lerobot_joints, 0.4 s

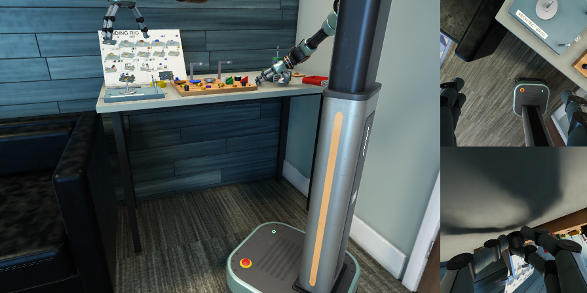R joints -11 31 57 -60 41 -7, 428 -405 872, 72 43 -55, -38 90 21, 7, tips 0 -14 145, 12 17 147, -12 3 145. L joints 31 0 84 0 -115 90, 563 239 1105, 0 0 -100, 0 -100 0, 126, tips 0 75 145, 12 -74 147, -12 -74 147. Torso joints 941. Base. Camera -300 840 1124, 57 -72 -39, -79 -62 -1
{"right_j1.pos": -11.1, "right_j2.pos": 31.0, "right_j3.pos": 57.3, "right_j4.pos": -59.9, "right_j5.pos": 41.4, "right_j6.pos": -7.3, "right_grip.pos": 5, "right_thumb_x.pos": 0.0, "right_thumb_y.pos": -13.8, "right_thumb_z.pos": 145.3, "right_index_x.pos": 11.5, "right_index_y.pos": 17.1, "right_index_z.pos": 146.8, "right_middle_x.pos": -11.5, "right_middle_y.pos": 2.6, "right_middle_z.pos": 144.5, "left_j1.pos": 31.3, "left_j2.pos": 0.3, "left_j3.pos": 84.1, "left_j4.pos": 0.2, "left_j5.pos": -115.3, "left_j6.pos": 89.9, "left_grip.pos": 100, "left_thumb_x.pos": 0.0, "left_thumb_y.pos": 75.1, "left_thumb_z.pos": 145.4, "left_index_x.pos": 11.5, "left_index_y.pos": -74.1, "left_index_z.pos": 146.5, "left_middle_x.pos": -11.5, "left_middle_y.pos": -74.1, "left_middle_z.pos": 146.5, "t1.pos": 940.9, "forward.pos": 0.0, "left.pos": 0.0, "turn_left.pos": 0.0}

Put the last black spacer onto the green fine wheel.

{"right_j1.pos": -9.1, "right_j2.pos": 30.0, "right_j3.pos": 52.2, "right_j4.pos": -54.7, "right_j5.pos": 44.3, "right_j6.pos": -13.6, "right_grip.pos": 0, "right_thumb_x.pos": 0.0, "right_thumb_y.pos": -6.0, "right_thumb_z.pos": 142.3, "right_index_x.pos": 11.5, "right_index_y.pos": 6.1, "right_index_z.pos": 142.8, "right_middle_x.pos": -11.5, "right_middle_y.pos": 1.4, "right_middle_z.pos": 144.0, "left_j1.pos": 31.4, "left_j2.pos": 0.2, "left_j3.pos": 84.0, "left_j4.pos": 0.1, "left_j5.pos": -115.2, "left_j6.pos": 89.9, "left_grip.pos": 100, "left_thumb_x.pos": 0.0, "left_thumb_y.pos": 75.2, "left_thumb_z.pos": 145.4, "left_index_x.pos": 11.5, "left_index_y.pos": -74.1, "left_index_z.pos": 146.5, "left_middle_x.pos": -11.5, "left_middle_y.pos": -74.1, "left_middle_z.pos": 146.5, "t1.pos": 940.9, "forward.pos": 0.2, "left.pos": -0.1, "turn_left.pos": 0.0}
